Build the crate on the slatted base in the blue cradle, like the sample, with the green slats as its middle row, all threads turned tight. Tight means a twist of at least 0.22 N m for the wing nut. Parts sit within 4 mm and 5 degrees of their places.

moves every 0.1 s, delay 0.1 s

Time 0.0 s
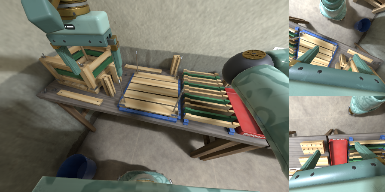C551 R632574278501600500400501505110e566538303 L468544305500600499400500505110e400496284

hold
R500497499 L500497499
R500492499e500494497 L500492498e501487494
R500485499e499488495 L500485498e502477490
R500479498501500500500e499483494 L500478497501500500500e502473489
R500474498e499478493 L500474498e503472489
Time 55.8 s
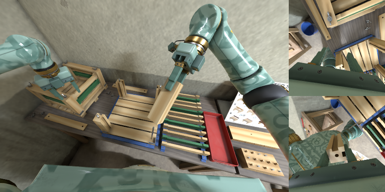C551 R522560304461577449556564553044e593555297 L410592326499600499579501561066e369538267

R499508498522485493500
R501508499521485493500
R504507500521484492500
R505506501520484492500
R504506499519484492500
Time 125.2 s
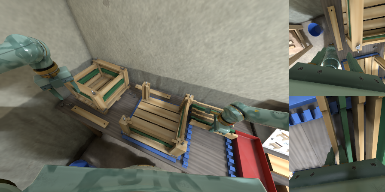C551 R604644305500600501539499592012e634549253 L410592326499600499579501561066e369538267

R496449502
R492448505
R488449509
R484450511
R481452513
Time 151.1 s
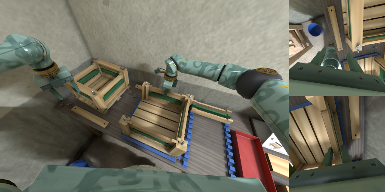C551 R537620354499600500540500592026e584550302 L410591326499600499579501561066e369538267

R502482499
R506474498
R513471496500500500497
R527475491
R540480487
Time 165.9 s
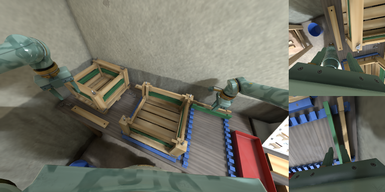C551 R619641338501600501539499592023e623554273 L410592326499600499579501561066e369538267

R499521500
R499524499
R500520499
R500513500
R500506500
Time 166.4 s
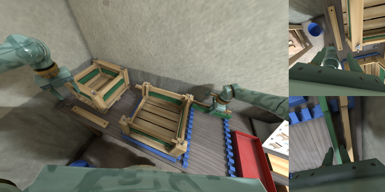C551 R618652338500600501539499592023e619560275 L410592326499600499579501561066e369538267

hold
hold
R500500500500500500477
hold
hold
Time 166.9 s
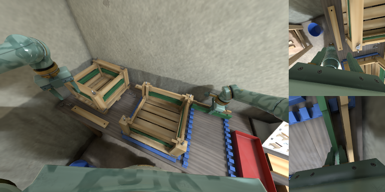C551 R618652338500600501539499592012e619560275 L410592326499600499579501561066e369538267

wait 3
R500491500
R500481500
R500469499
R499458499499501500500
R493454499499503500500
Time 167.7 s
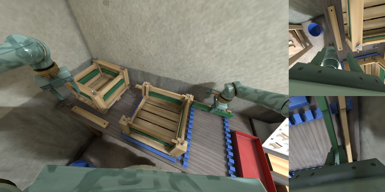C551 R618642338500600502539498592012e623553272 L410592326499600499579501561066e369538267

R484456499500506500500
R473459499500510500500
R464464499499512500500
R461466499499514500500
R460466500500514500500
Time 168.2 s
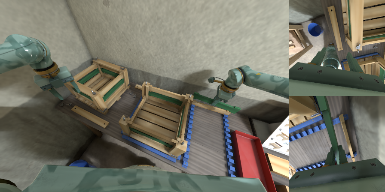C551 R605620337501600501554498584012e626543271 L410592326499600499579501561066e369538267

R460467499500514501500
R459467498500514501500
R458469499500514500500
R457473499499515500500
R454481499499517500500
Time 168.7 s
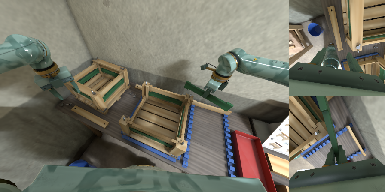C551 R582603337501600502575498566012e621538278 L410592326499600499579501561066e369538267

R452490499500517501500
R450496499500517501500
R451498498500517500500
R450498498500518500500
R449498499501518500500
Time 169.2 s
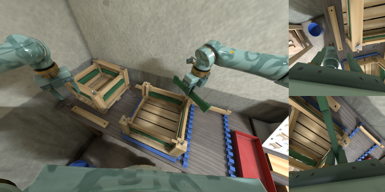C551 R555599337501600501593499538012e608539291 L410592326499600499579501561066e369538267

R450499499500518501500
R451499499500517501500
R451498498501517500500
R450498498501518500500
R451498499500518501500
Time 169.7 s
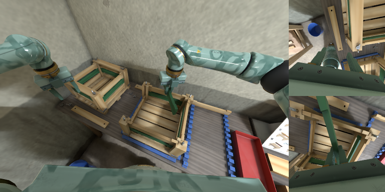C551 R527598337501600501600499505012e587542301 L410592326499600499579501561066e369538267

R450499499500517501500
R451498499500517500500
R452499498501517500500
R455501498501516501500
R462505499500514501500
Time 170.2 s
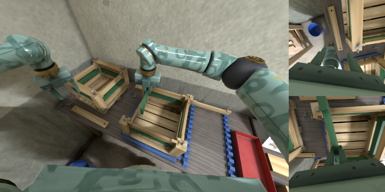C551 R500598336501600501596500471012e563544306 L410592326499600499579501561066e369538267

R476512499500509501500
R488517499501504500500
R496514500
R500508500
hold
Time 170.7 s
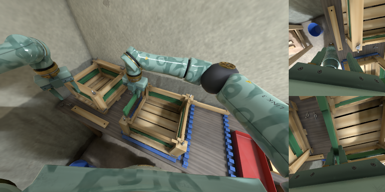C551 R490604336500600502592500460012e556548305 L410592326499600499579501561066e369538267

hold
hold
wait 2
R500505500
R500510500
R500511499
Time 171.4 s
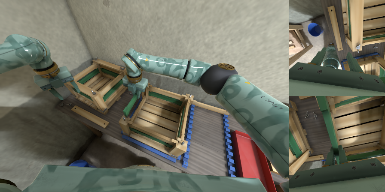C551 R490607336500600501592500460012e556550305 L410592326499600499579501561066e369538267

R501510499
R501506499
hold
R500499500
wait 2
R500506500
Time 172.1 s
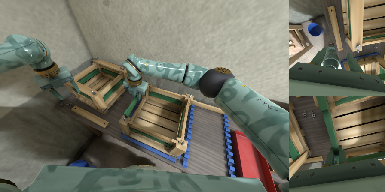C551 R491610336500600501592500460012e556551305 L410592326499600499579501561066e369538267

R500514499
R500521499
R500526500
R500528500
R500527499
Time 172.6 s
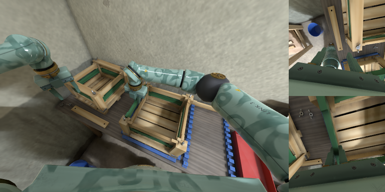C551 R490621336500600501592500460012e554558303 L410592326499600499579501561066e369538267

R500524499
R500519500
R500514500
R500509499
R500504499
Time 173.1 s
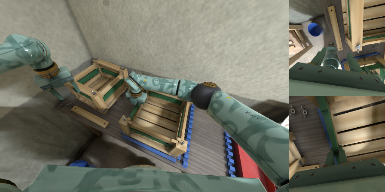C551 R491632336501600501592500460012e552564301 L410592326499600499579501561066e369538267

R500501500500500500514
hold
R500499499
hold
hold
hold
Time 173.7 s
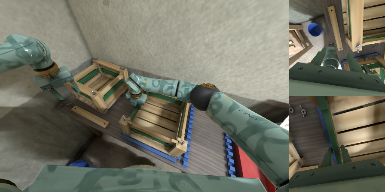C551 R490633336500600501592500460026e552564301 L410592326499600499579501561066e369538267

R501491500e502499501
R502481500
R507474500500498500500
R514470501500495500497
R529473502500490499500
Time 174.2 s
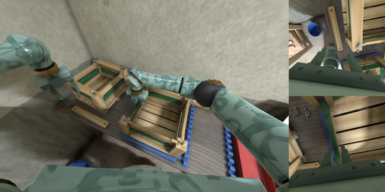C551 R494622337500600502593500464025e558559303 L410592326499600499579501561066e369538267

R543480503500485499500
R551484504500483499500
R553485503500482499500
R552485503500482499500
R551484503500483499500
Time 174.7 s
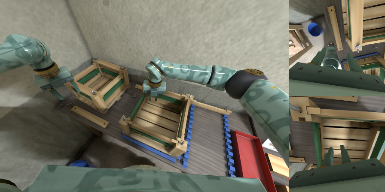C551 R520613338501600503600499494023e582550302 L410592326499600499579501561066e369538267

R552484504500482499500
R553485504501482499500
R552485504501482499500
R552485503500482499500
R551487503500483498500
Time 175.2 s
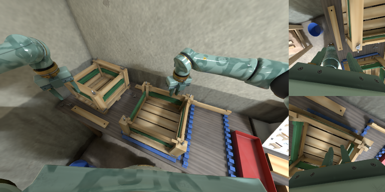C551 R548604340501600505596497528023e604541293 L410592326499600499579501561066e369538267

R552489504500483498500
R553493504500482499500
R553499504500482499500
R551509504500482498500
R548519504501483498500
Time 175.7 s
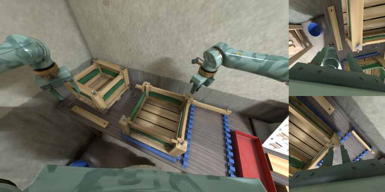C551 R577603342502600506581495559023e618537281 L410592326499600499579501561066e369538267

R543528503501485499500
R540534502500486499500
R539535502500486498500
R539535503501487498500
R540536503501487499500
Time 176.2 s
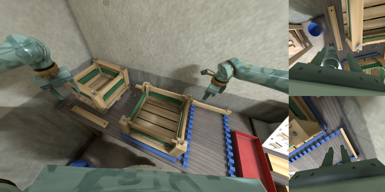C551 R600621344503600507562492578023e623544275 L410592326499600499579501561066e369538267

R539535503501486499500
R538534503501486499500
R535532503501488498500
R526524502501491499500
R517515501501494499500
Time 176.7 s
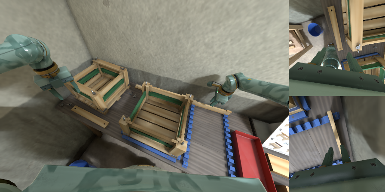C551 R620638345503600509542491590023e621553275 L410592326499600499579501561066e369538267

R509507501
R502502501500499500500
R499499500
hold
hold
hold
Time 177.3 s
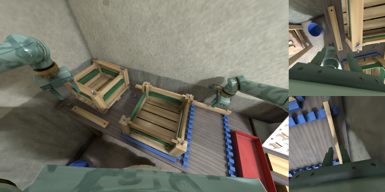C551 R622640345503600509539491591023e621554276 L410592326499600499579501561066e369538267

R500507500
R500515500
R499521500
R500523500
R500520499
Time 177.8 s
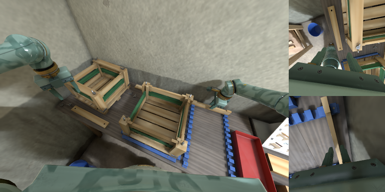C551 R622649346503600509539491591023e617559278 L410592326499600499579501561066e369538267

R500514499
R500506500
hold
hold
R500500500500500499477
hold
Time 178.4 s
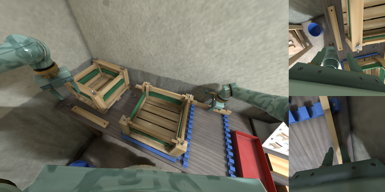C551 R622653346504600509539490591023e616562278 L410592326499600499579501561066e369538267

hold
hold
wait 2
R500491500
R500481500
R500468499
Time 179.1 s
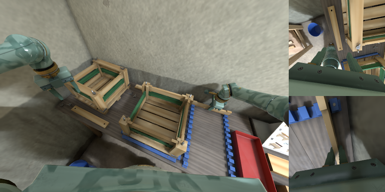C551 R622650346504600509539490591012e617559277 L410592326499600499579501561066e369538267

R499458499
R493455498500503501500
R483458498500506501500
R472464497499510501500
R462468496499513501500
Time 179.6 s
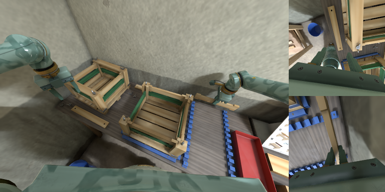C551 R617629345504599509545490589012e624547273 L410592326499600499579501561066e369538267

R457470496499514501500
R456470496500515502500
R457470496500515502500
R457470497499514502500
R458471497499514502500
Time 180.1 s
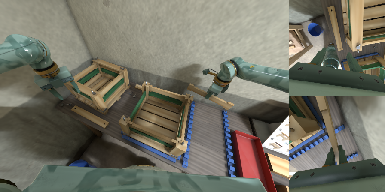C551 R593612343504600508568492573012e622541277 L410592326499600499579501561066e369538267

R456471496499515501500
R455475496499515501500
R453481496500516502500
R451489496500517502500
R450495496499517501500
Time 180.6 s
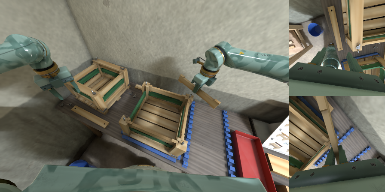C551 R568599341503600506587495549012e613537286 L410592326499600499579501561066e369538267

R449498496499517501500
R448499496500518502500
R449499496500518502500
R449498496499518502500
R449499495499517501500
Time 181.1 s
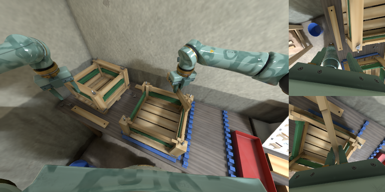C551 R540598340502600504598498518012e596540298 L410592326499600499579501561066e369538267

R449499495500517501500
R448499496500518501500
R449498496500518501500
R450498495500517501500
R450499496500517501500
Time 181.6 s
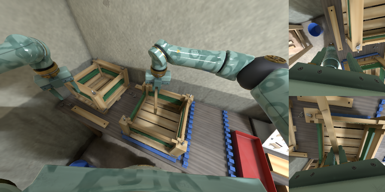C551 R511598338501600502599499484012e573542305 L410592326499600499579501561066e369538267

R453501496499516501500
R461504496499513501500
R474512497500509501500
R488517499501504501500
R497514500
